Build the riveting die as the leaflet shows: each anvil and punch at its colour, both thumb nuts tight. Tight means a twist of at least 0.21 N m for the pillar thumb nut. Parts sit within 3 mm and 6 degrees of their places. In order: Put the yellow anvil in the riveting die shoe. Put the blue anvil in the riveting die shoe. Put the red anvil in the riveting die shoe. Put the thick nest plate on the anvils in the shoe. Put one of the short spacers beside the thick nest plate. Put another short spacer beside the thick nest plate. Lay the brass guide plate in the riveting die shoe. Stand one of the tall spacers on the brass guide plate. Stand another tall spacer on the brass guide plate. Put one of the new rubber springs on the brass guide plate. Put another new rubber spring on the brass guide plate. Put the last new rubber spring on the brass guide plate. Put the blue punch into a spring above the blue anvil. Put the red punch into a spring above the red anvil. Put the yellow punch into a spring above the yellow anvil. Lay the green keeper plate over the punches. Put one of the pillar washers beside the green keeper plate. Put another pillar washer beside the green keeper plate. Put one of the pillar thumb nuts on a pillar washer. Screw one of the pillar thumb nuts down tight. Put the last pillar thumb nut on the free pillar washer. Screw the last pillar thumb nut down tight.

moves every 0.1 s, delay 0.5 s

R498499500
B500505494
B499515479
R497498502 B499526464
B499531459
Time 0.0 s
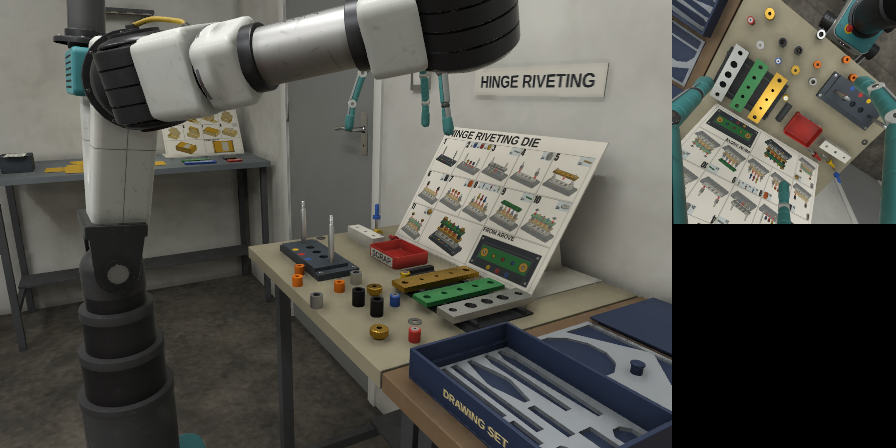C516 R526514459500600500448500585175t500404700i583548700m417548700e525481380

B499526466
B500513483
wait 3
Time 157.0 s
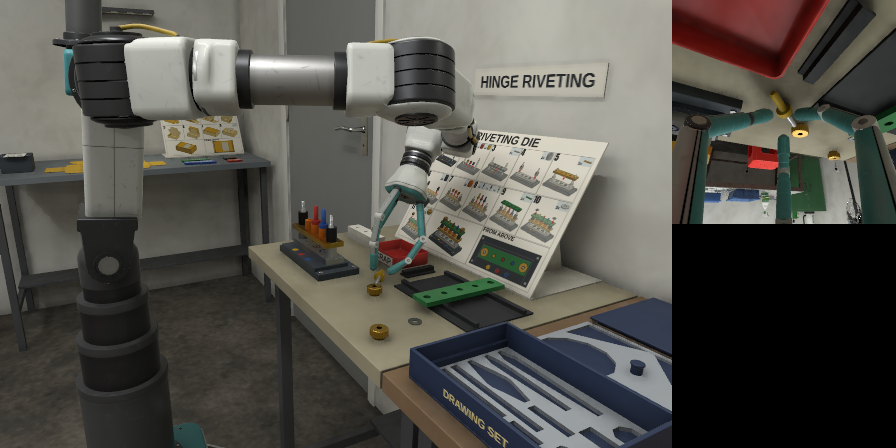C516 R517582469465581453544470415029t500479699i519510700m482510699e521497420

R499501499t500499500i500499500m504498500
Rt500498500m504498500
Rt500502500i497497499m502499499
Rt500507498i492494497m507496497
Rt500509498i488492496m510494496
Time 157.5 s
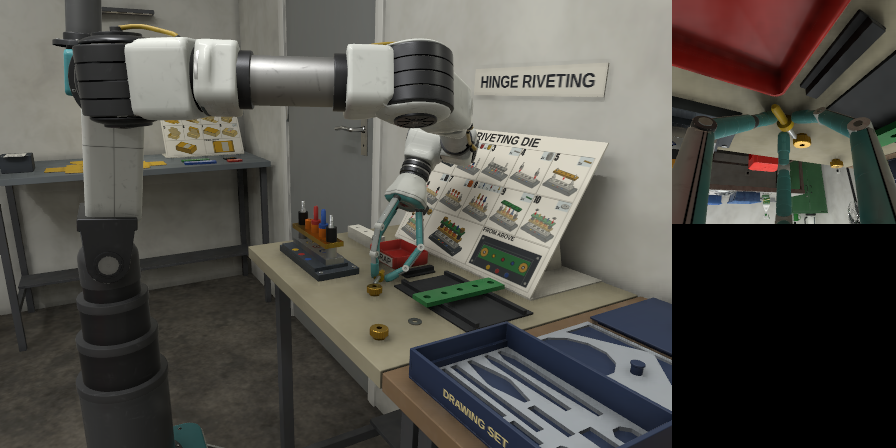C516 R517585470465581454544470415018t500485699i514509700m486508699e521498421

Rm511494496
R499494500502500499500i490493496
R498484499507499499500
R497470499513499498500t500506498i492494497m508495497
R494457500518498498500t500505498i493495497m506496497
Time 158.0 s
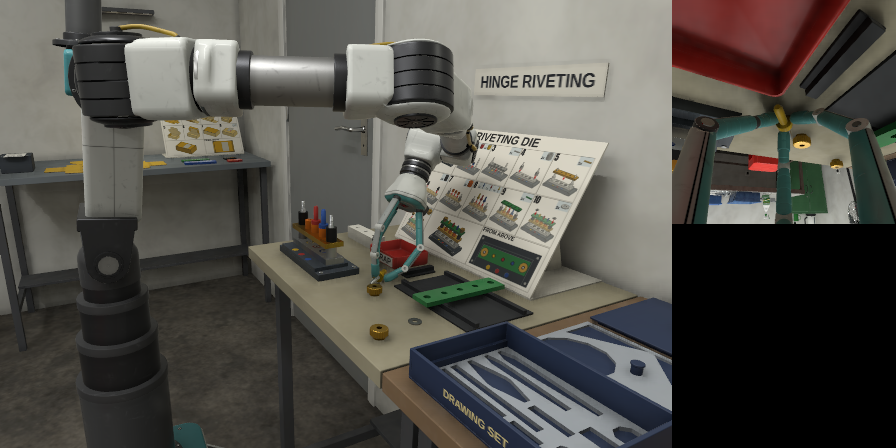C516 R517585469465581453544470415014t500488699i512508699m488507699e521498421

R490450502522498497500t500506498i492494497m508496497
R486449506524497497500t500507498i491493497m509495497
R482451510525497497500t500508497i490493496m510495496
R478454514524497497500e489486456
R473458517524497496500
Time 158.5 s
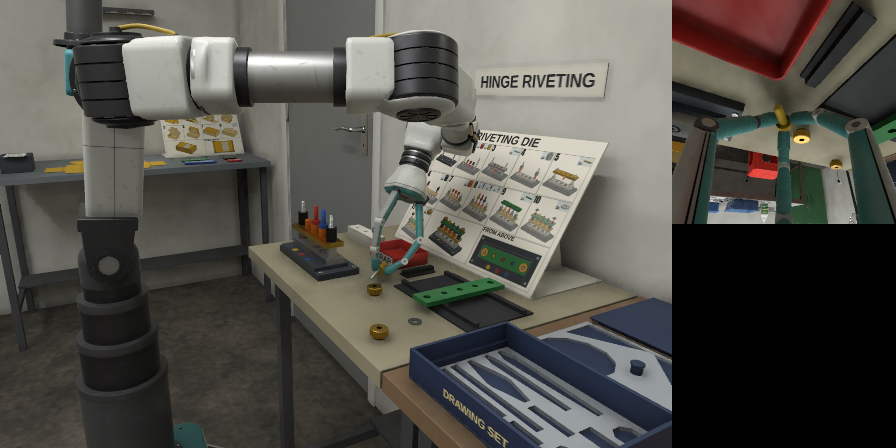C516 R517580470467586461544477413014t500487699i512508699m488506699e521495416

R469460521524497495500t500507498m509494497
R466463524524497495500
R465464525524496495500
R465466525524496495500
R464466525525497495500
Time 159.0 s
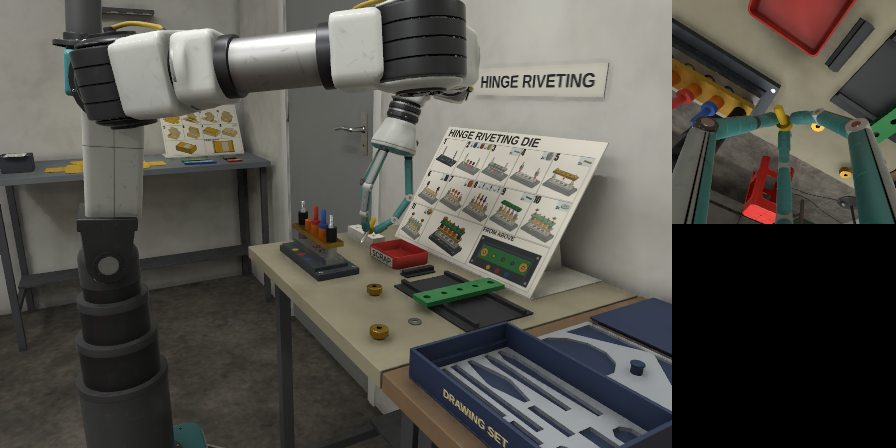C516 R511561475473596491548505412013t500488699i512508699m489507699e517488395

R465468525525497494500
R466472524524497494500
R468479522524497493500e488505473
R472489519524497493500
R476501515524497493500
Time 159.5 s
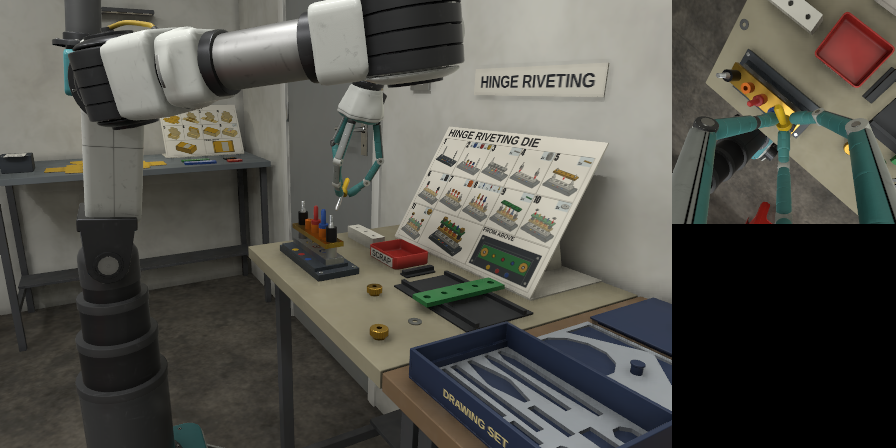C516 R498546487481595523553530421013t500487699i512508699m489506699e513485383

R481513511524497492500
R486526508524497492500
R490537504524498492500t500506499i492494497m507495497
R493542501522498492500t500507498i490493496m509495496
R495540499519499493500
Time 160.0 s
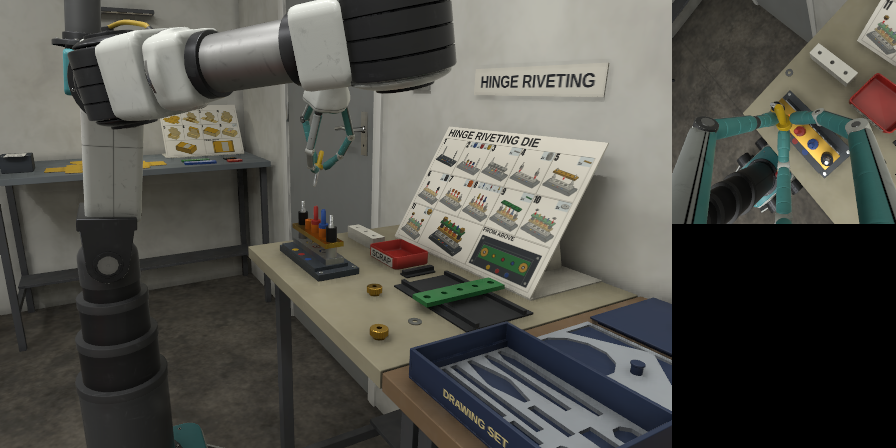C516 R486537499489583554561549437013t500488699i512508699m489506699e509486374

R496531498514499494500t500508497
R496518499t500505499i493494498m506496498
hold
Ri493494497
hold
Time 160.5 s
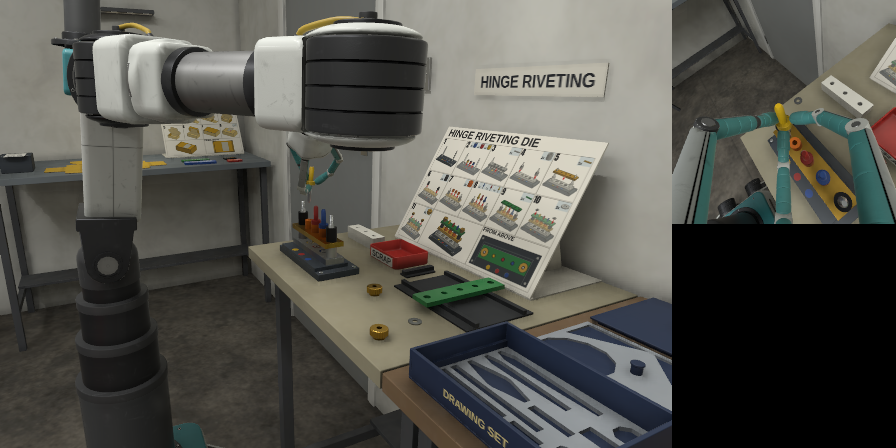C516 R482548503495562578569559458013t500487699i512508699m489506699e501499360

hold
hold
hold
R498499502
hold
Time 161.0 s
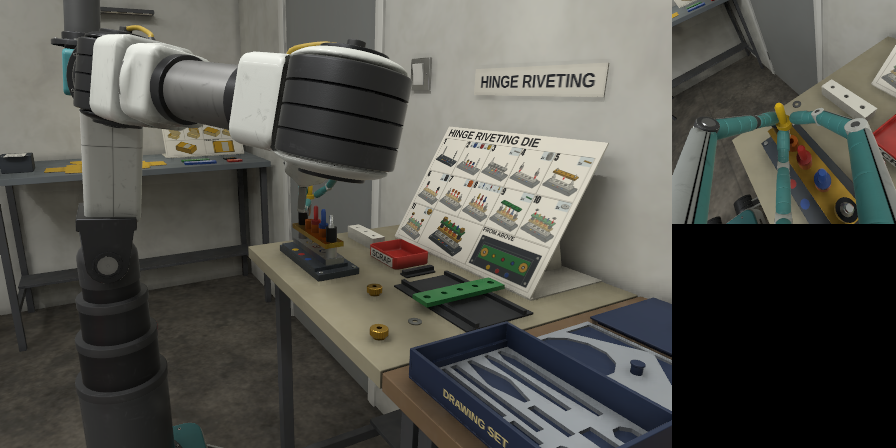C516 R482554502497554584572560464014t500487700i512507700m488506699e496504355

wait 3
R497500501500500498500
R497501501500500497500
R496502501501500495500
R497502500501500495500
R497503500
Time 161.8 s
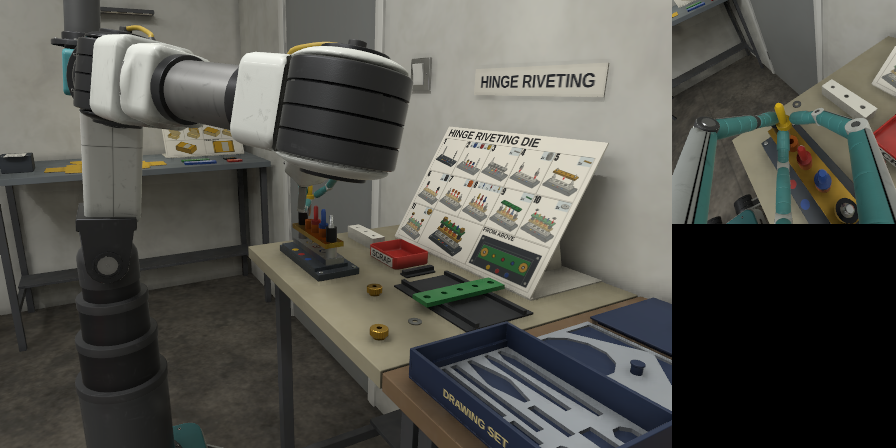C516 R482554503497555584571560464014t500487700i512507700m488506699e496504355

R498504501
R498506501
R498506501e498500499
R498507501e499499499
R498506501t500506498i494494498m507498498
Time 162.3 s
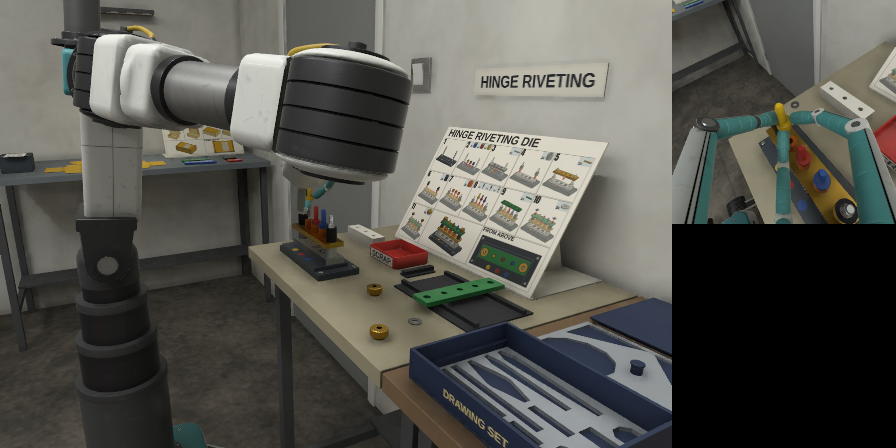C516 R482555503500554584574556464014t500487700i512507700m488506699e496505355

R498507501
R498506501
R497507501
R498507501i492494497m505496498
R498506501
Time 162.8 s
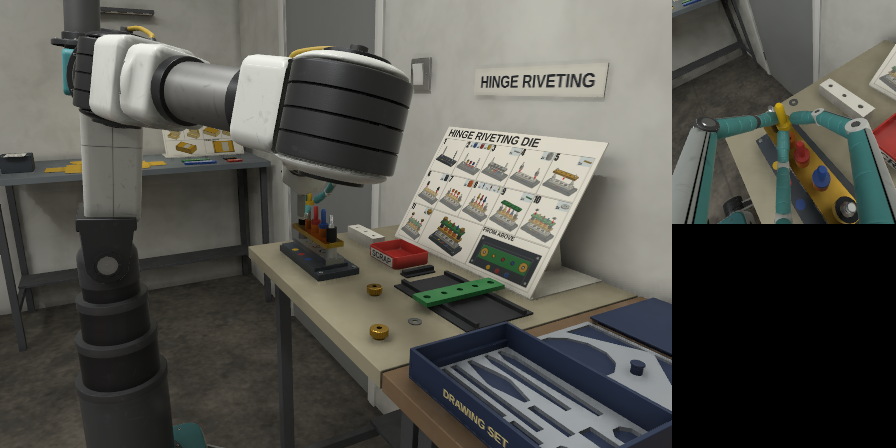C516 R482558502500554584575556464014t500487700i512507700m488506699e496505355

R498505501
hold
hold
R498500501
hold
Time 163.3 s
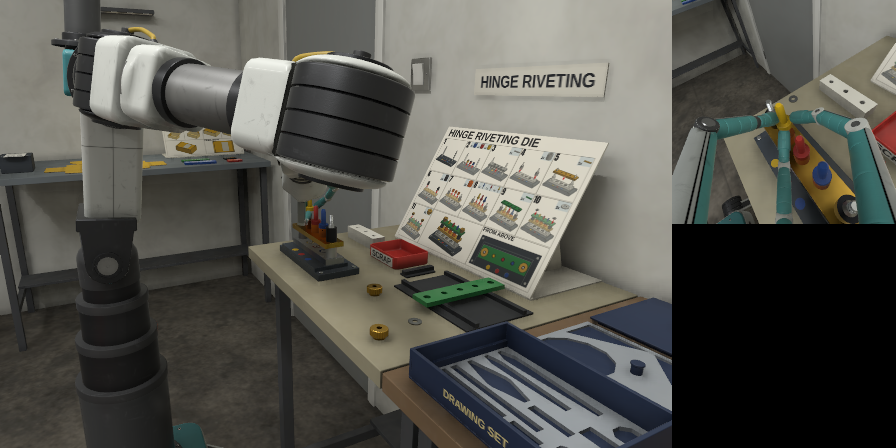C516 R482561502500554584575556464014t500488699i512507700m489506699e497506356

hold
Rt500509497i488492495m510494496
Rt500508497i489493495m509495496
R498498501t500503499i497498499m503498499
R497497501t500499500i501500500m499500500
R497496501t500498500i502500500m499501500
R497496500t500499500i501500500
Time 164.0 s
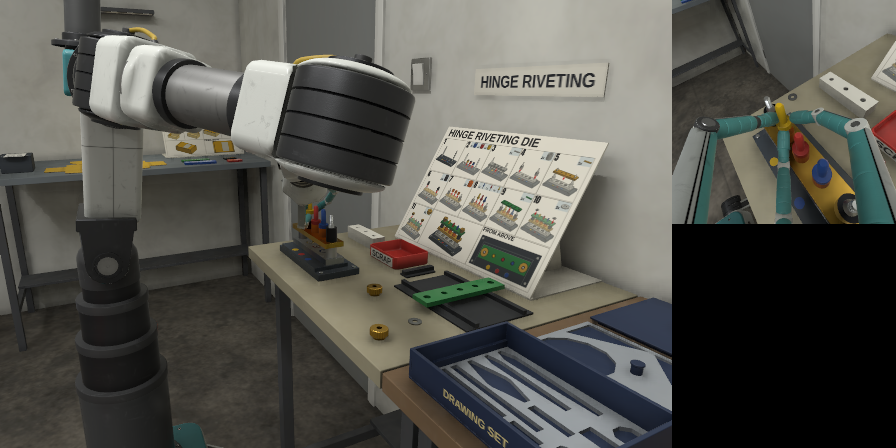C516 R482562502500554584575556464014t500487699i512507700m489506699e497507356

R498496499t500499500i501500500m499500500
R497497498t500496500i503502500m497502500
Rt500493500i506503500m493504500
R498497500499500500500t500494500m495503500
R498489501497501500500
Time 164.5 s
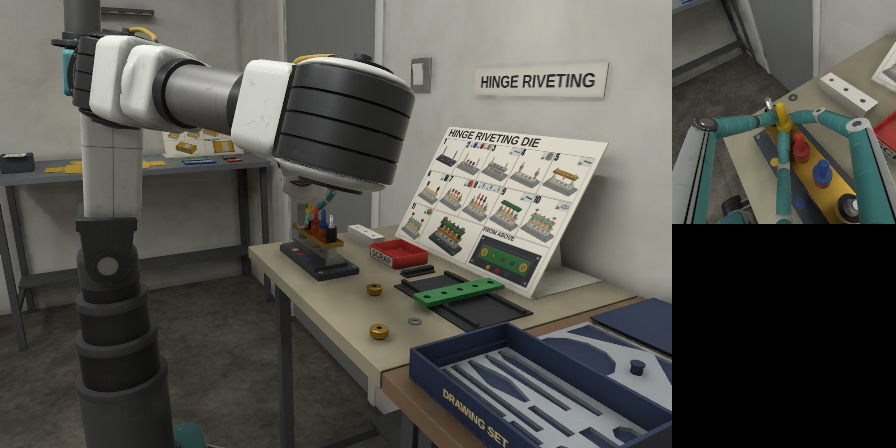C516 R482561502500554584575556464017t500486699i514508700m487507699e497506356

R500478501494502501500
R504464498489503503500i500500499
R510455494484504505500t500497500i502501499m498502500
R521460485480505506500t500491500i507504500m493504500
R531473477479505506500t500486500i511507500m488507500e501476501
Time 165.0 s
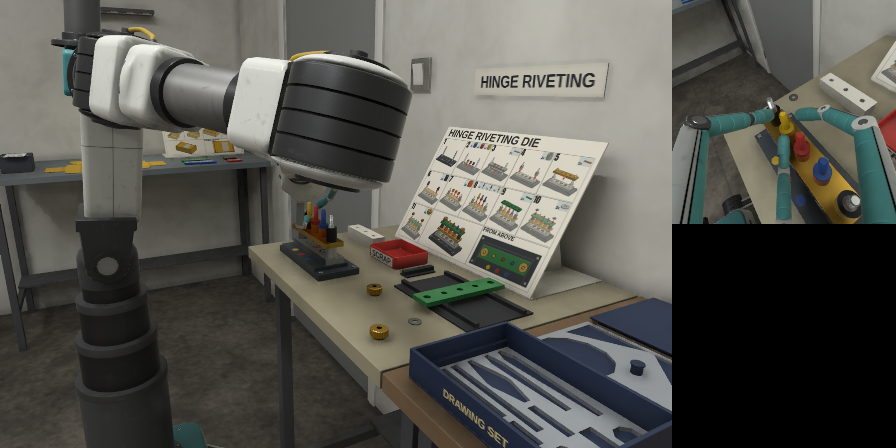C516 R482560502500554584575556464030t500479699i519511700m481511699e496506355

R540492469479505505500t500485500i513508500m487508500
R545505465481505505500
R548514463482505504500
R549518463482506504500
R549520463482506503500m499500500
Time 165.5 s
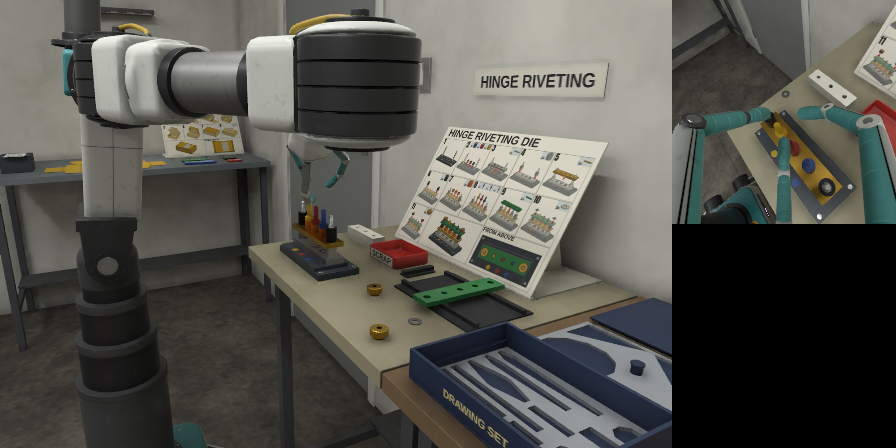C516 R488547496501572570568550447047t500469699i526515699m474515700e500496358

R549520464482506502500
R550520464482506502500e504497505
R550520463482506502500e505496506
R550520463482507501500
R549521463482507501500
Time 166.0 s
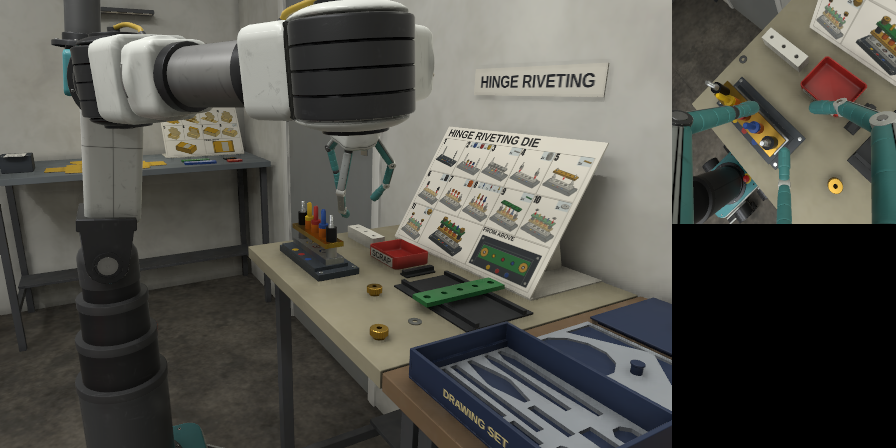C516 R506552481500586551562540432067t500460699i535520699m466520699e498495357

R549521464482507501500
R549521464482507500500
R547525466482506500500
R542530469483506499500
R530531478488504499500e509504514
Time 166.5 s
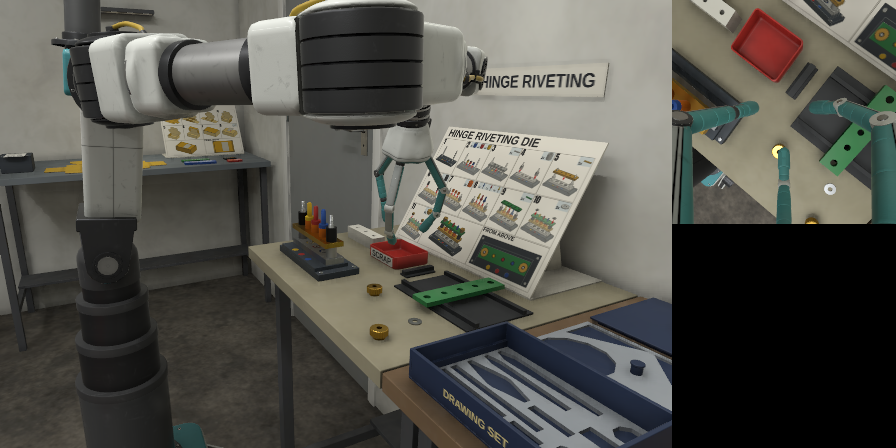C516 R530563462500597525553522418067t500460699i535520699m465520699e501494360

R516529487e505505508
R506518494
R501509498
hold
hold
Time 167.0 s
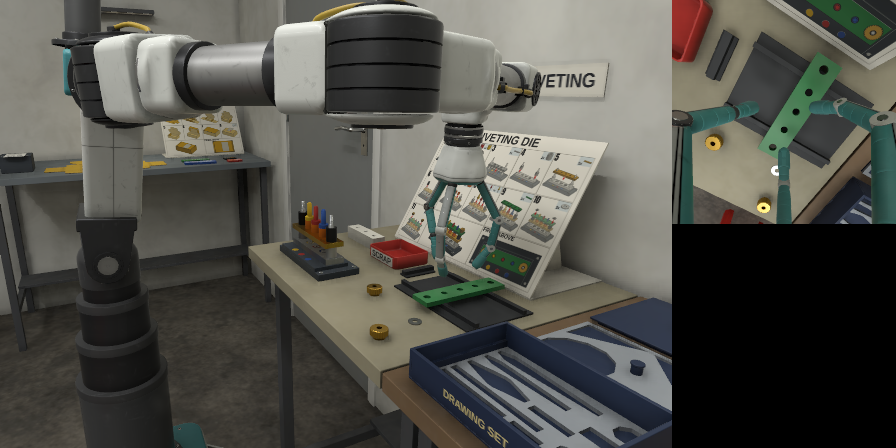C516 R547573448499600504546504411067t500460699i535520699m465520699e505495366

hold
hold
hold
R499498500
hold
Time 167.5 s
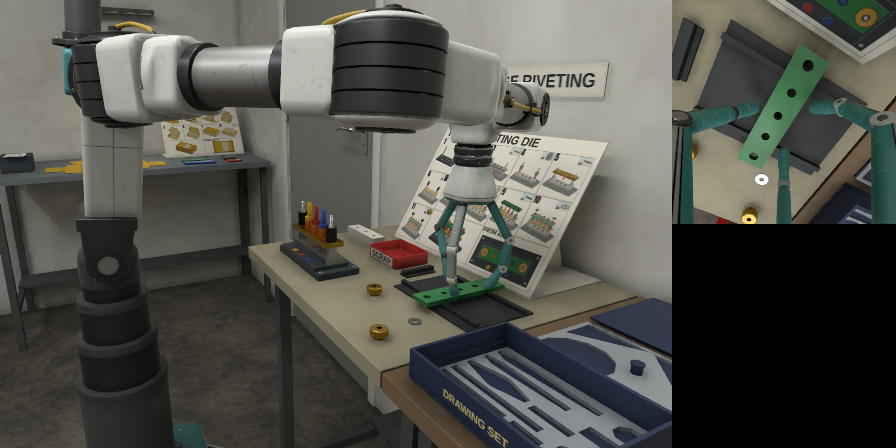C516 R550580445500600500545500411067t500460699i535520699m465520699e506496368

hold
R499502500
R499507500
R499511500
R499512501
R499508501
hold
R499500500500500500500
hold
Rt500505500i496497500m505497500
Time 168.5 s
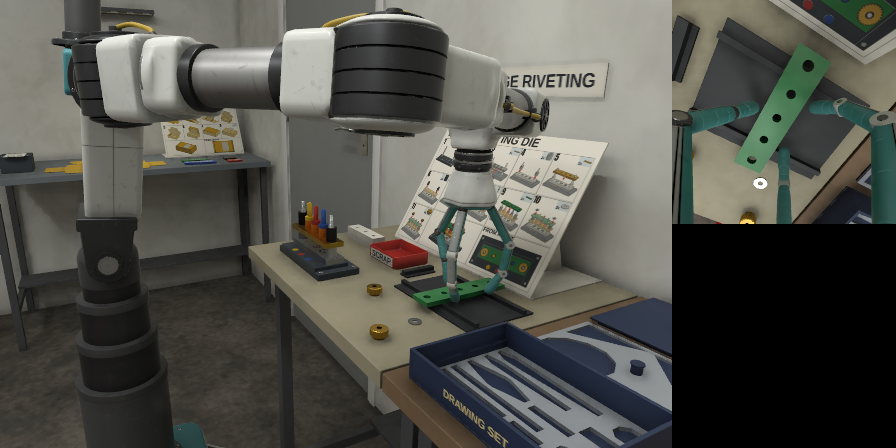C516 R550582445500600500545500411067t500460699i535520699m465520699e506496368

Rt500511500i491494500m510494500
Rt500512500i490494500m510494500
Rt500500501i499500500m501500500
Rt500504499i497497499m504497499
Rt500509497i491493497m510492497
Rt500513496i487490496m514490495
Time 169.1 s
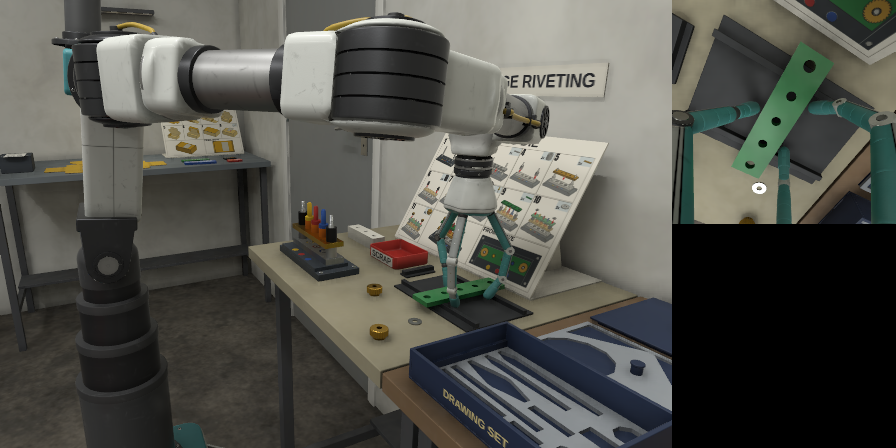C516 R550584445500600500545500411057t500465699i531518699m470517700e507497369

Ri489491497m510491497
Rt500517496i491490497m509489497
Rt500516497i493489498m506489498
Rt500515497i494488498m505488498
hold
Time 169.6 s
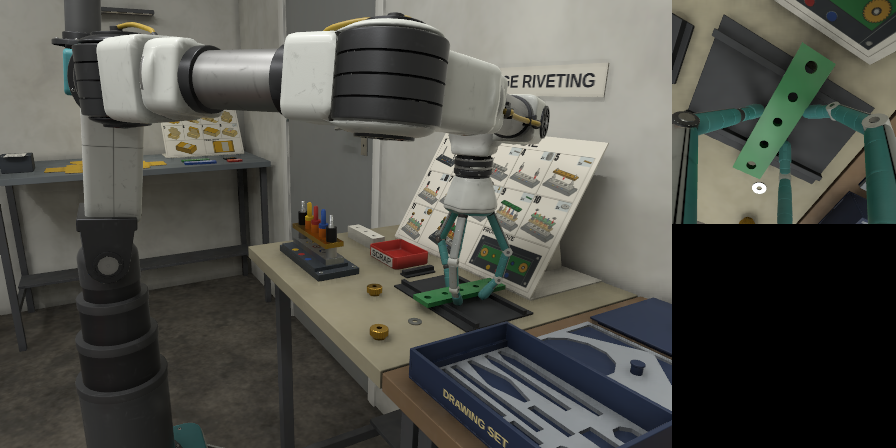C516 R551584445500600500545500411047t500467699i524516698m476516699e507497368

hold
R498488502500504500500i496488498m504488498
R496478503500509500500
R492465506500515500500
R486458509500520500500i496487498m503488498
R478458515500523500500
R471461521500524500500i497487498m502488498
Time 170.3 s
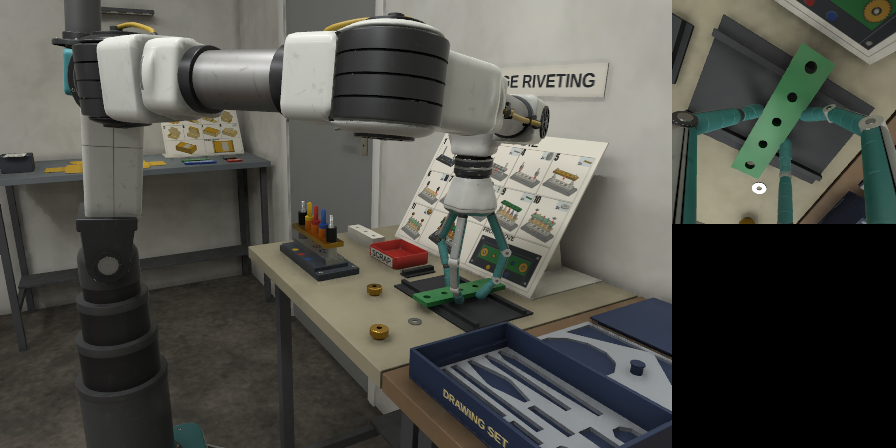C516 R551584445500600500545500411043t500467699i521515698m479514698e507497368

R463468527499524500500e505486510
R457473531499524501500
R453477534500524501500
R451478535500524501500
R451478535500525500500
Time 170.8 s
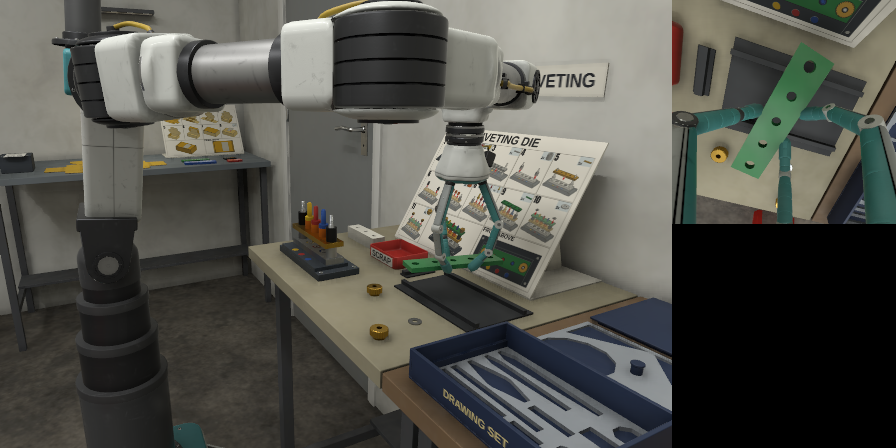C516 R546570448500600500522500402044t500466699i522514699m479513698e506494368

R451479536500525500500
R450479536500525500500e511487528
R450479535500524501500e510484530
R451479535500524501500
R451479535500525500500
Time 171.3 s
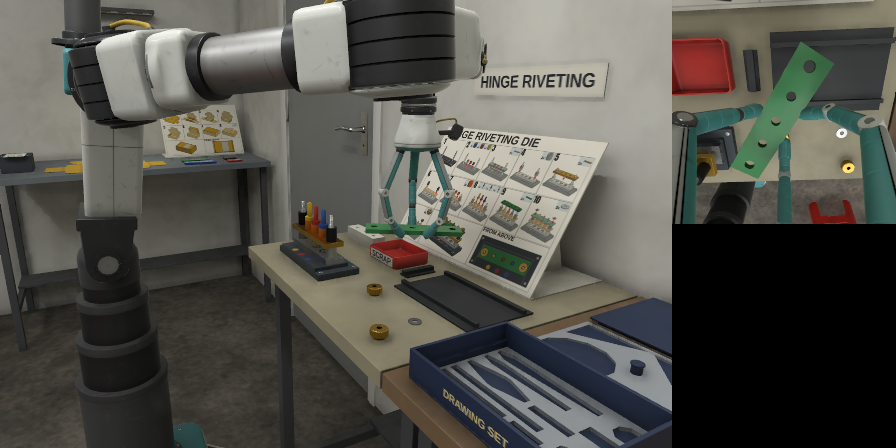C516 R528560462500600500487500401044t500466699i522513699m479513698e509488374

R450479536500525500500
R451480535500525500500
R453483534500524501500
R456489531500524501500
R463501526500524501500e502490532
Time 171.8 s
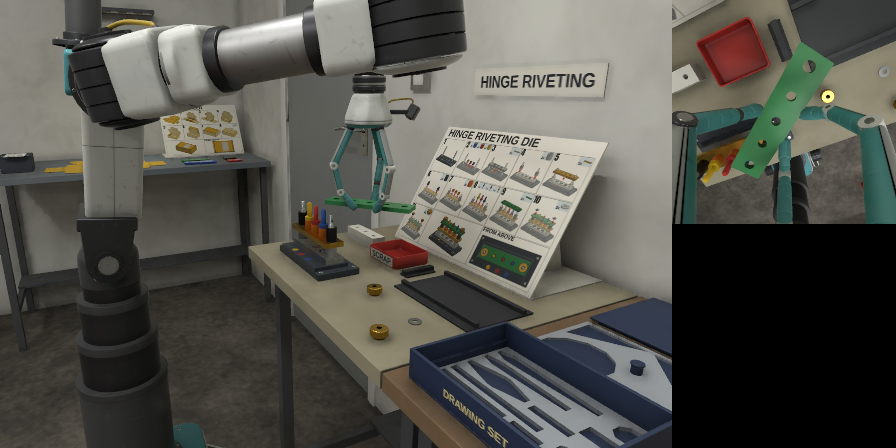C516 R506551478500600500450500413044t500466699i522513699m479513698e515481391

R471513520501524500500
R481522513501521500500
R489524507500517500500
R494518503500511500500
R497509501
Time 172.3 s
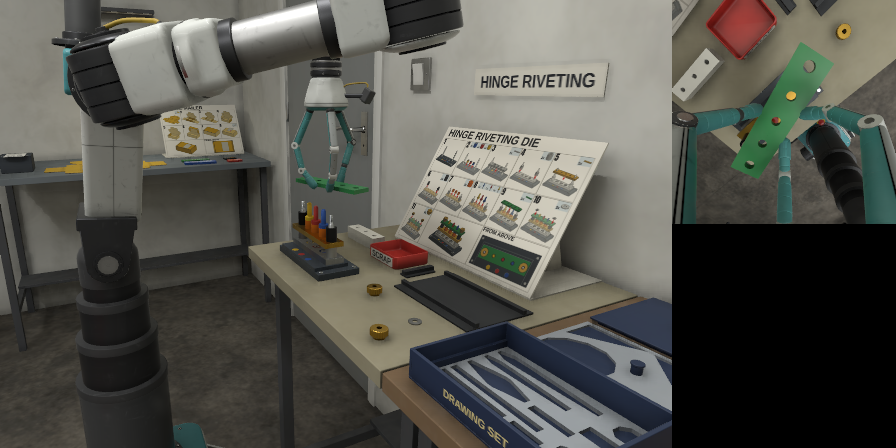C516 R490545491500600499426499433044t500466699i522513699m479513698e517475406

hold
hold
hold
hold
hold
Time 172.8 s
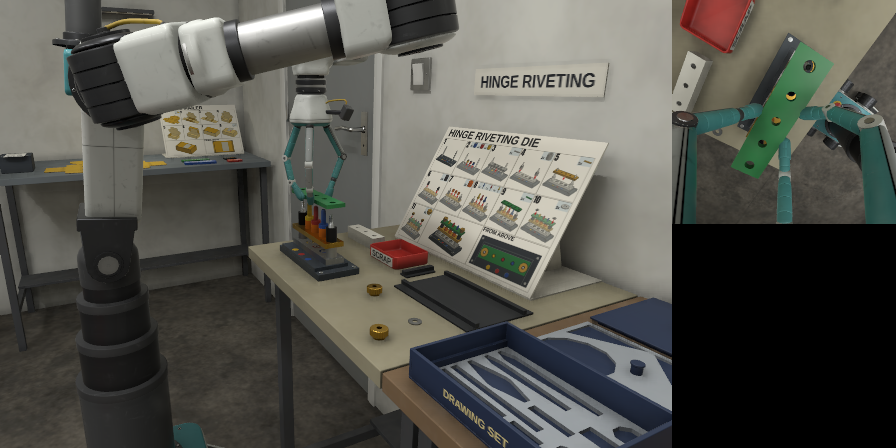C516 R483554495500600499411500454044t500466699i522513699m479513698e518476415

hold
R498500501
R498501501
R498502501
R498502500499500499500
R498503500
R498503500
R498504500500500500500
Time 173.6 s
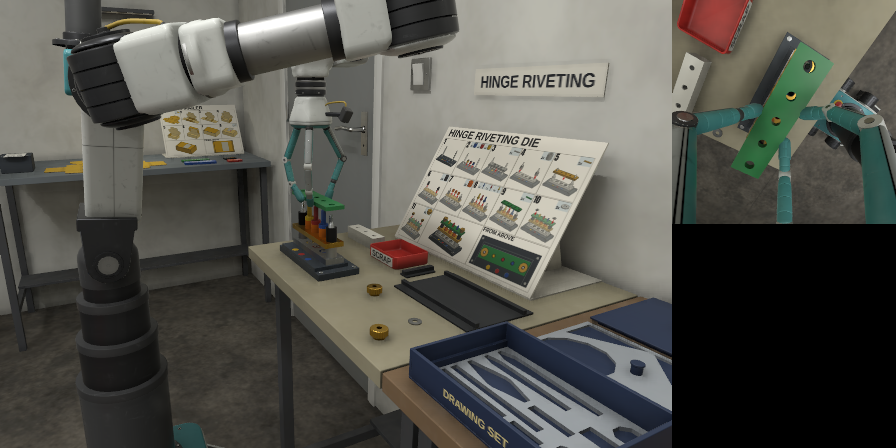C516 R483554495500600500411500455044t500466699i522513699m479513698e518476414

R498505500
R499505501
R499505501
R499505501
R499506500
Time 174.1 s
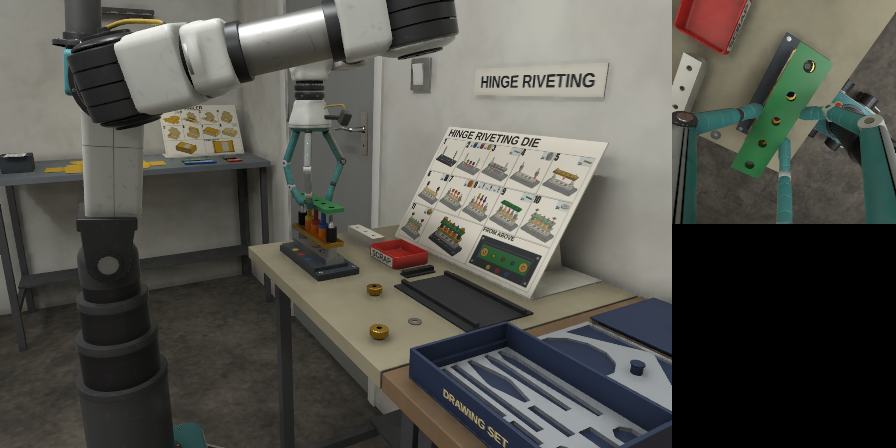C516 R483556495500600499411500455044t500466699i522513699m479513698e519476415

R498506500
R498506500
R498505500
R499505501
R499505501
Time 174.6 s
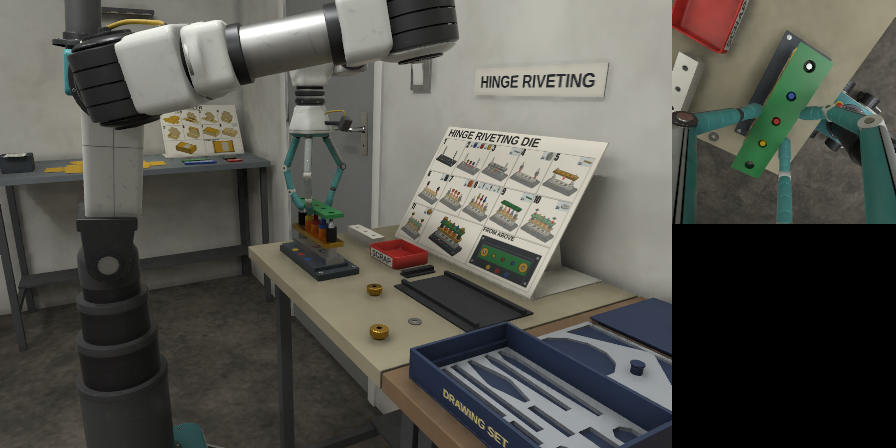C516 R483559495500600499411500455044t500466699i522513699m479513698e519478415

R499505501
R499505500
R499504500t500509498i499494499m501494499
Rt500499500i500500501m500500501
Ri501500500m499500500
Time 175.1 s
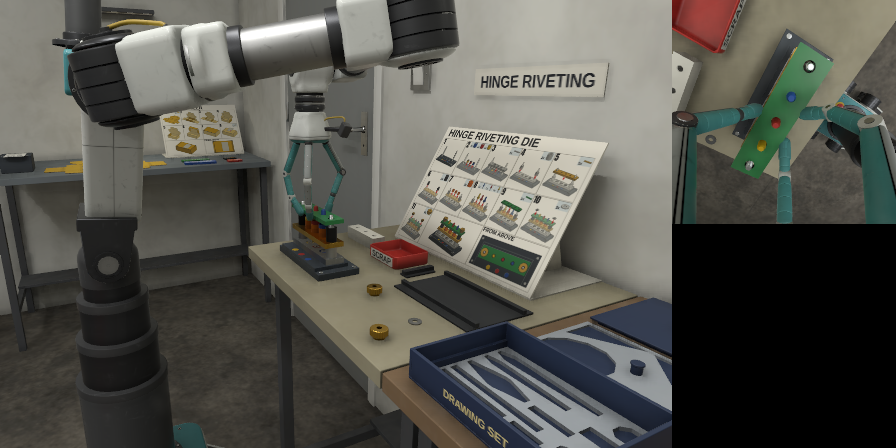C516 R483561495500600499411500455044t500466699i522513699m479513698e519479416

Rt500499500i502500500m498501500
Rt500499500i503501500
Rt500498500i503501500m497501500
Rt500495500i510504500m491504500
Rm491504500
